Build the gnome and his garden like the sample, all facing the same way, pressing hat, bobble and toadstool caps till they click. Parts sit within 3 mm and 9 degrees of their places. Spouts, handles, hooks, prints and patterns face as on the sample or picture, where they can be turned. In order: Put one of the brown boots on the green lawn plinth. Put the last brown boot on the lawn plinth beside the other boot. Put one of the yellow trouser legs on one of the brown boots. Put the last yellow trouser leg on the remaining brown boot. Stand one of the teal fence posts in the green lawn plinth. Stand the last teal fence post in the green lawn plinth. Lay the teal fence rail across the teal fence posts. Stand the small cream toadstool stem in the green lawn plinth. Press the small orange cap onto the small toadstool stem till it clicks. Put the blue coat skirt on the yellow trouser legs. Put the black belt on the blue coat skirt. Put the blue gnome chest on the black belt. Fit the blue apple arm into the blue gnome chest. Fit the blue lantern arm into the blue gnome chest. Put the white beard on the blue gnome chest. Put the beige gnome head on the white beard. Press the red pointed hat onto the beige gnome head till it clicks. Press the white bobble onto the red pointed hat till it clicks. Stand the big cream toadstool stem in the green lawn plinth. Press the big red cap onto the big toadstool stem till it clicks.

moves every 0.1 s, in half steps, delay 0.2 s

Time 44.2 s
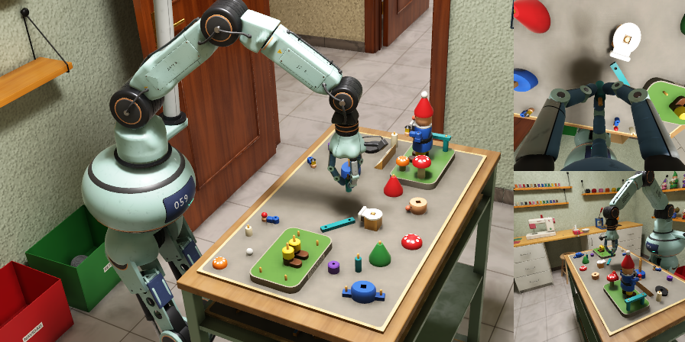C531 R537753641500600501429501429010t500488646i512507646m488506646e469646665

R432478397
R431478395
R431476395
R430476397
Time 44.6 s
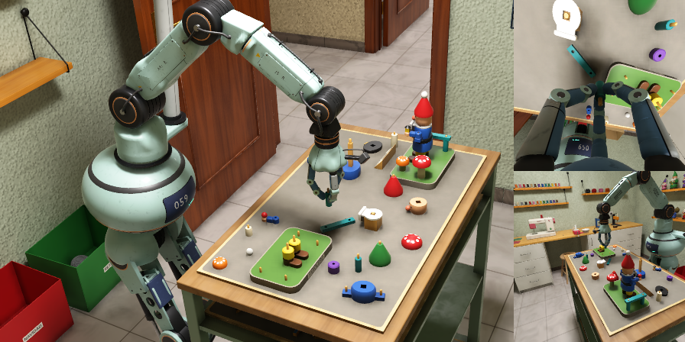C531 R522748618499600501429500430010t500488646i512507646m488506646e460641656

R430482397
R431492395498502502500
R432512397
R437532406500500502500
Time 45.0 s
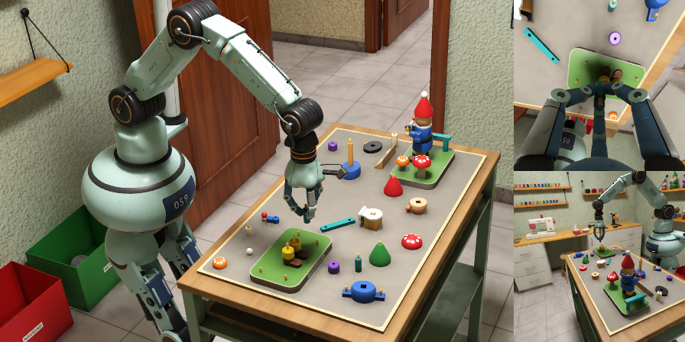C531 R506744595499600501428500430010t500488646i512507646m488506646e452640647

R451556427500500502500
R467574451
R485570475
R494556489
